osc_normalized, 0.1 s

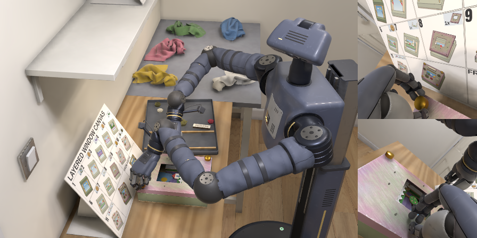R 453 -98 85, 8 25 -96, 24 93 26, 2, tips 15 40 124, 24 56 125, 6 56 126, -10 40 66, -21 39 60. L 585 34 85, 0 0 -100, -78 -62 0, 20, tips 15 -29 124, 24 -64 125, 7 -65 125, -10 -40 65, -22 -39 59. Base. Camera 554 1149 1165, -8 -81 -59, -99 11 -2

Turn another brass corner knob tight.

[0.000, 0.000, 0.000, 0.000, 0.000, 0.000, 0.51, 0.000, 0.000, 0.000, 0.000, 0.000, 0.000, 0.000, 0.000, 0.000, 0.000, 0.000, 0.000, 0.000, 0.000, 0.000, 0.000, 0.000, 0.000, 0.000, -0.004, -0.228, 0.93, 0.000, -0.008, -0.001, 0.000, 0.000, 0.000, 0.000, 0.008, -0.002, 0.000, 0.000, 0.000, 0.000, 0.000, 0.000, 0.000, 0.000, 0.000]
